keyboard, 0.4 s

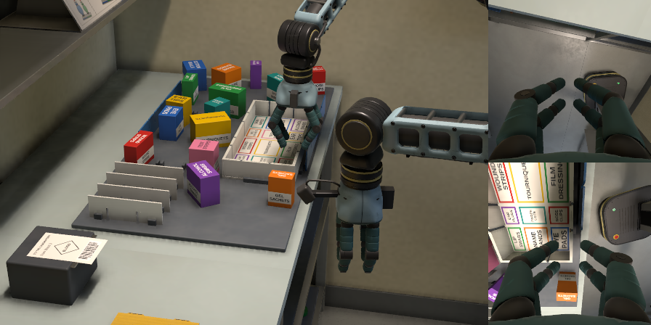R 110 710 1538, 0 100 0, 98 0 -20, 30, tips 19 -23 131, 19 23 131, -19 23 131, -19 -23 131. L 170 674 1026, 0 100 0, 3 0 100, 11, tips 19 14 131, 19 -14 131, -19 -14 131, -19 14 131. Base. Camera 810, 0 45 89, 100 0 0

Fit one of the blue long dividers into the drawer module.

R> a2 f23
